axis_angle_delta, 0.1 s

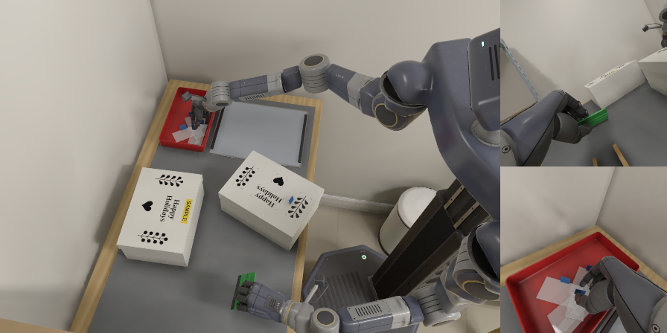R 581 -591 36, 34 21 -92, 12 -98 -18, 5, tips 15 32 124, 15 61 126, 6 44 74, -10 41 66, -21 39 59. L 524 56 95, 44 -45 -77, -69 38 -62, 1, tips 15 -38 124, 22 -53 125, 4 -54 125, -12 -54 120, -27 -53 109. Base. Camera 587 379 1209, -12 -53 -84, -98 21 1

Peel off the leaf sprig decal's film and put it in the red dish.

right position: -0.2 -0.1 1.4; gripper: 0.6; thumb: 0.0 0.0 0.0; index: 0.0 0.0 0.0; middle: 0.0 0.0 0.0; ring: 0.0 -0.1 0.0; little: 0.0 0.0 0.0
left position: 0.0 0.0 0.0; gripper: 0.0; thumb: 0.1 -1.5 -0.6; index: -0.2 1.0 -0.4; middle: 0.0 0.4 -0.2; ring: 0.0 0.2 -0.1; little: 0.0 0.1 0.0
base: 0.0 0.0 0.0
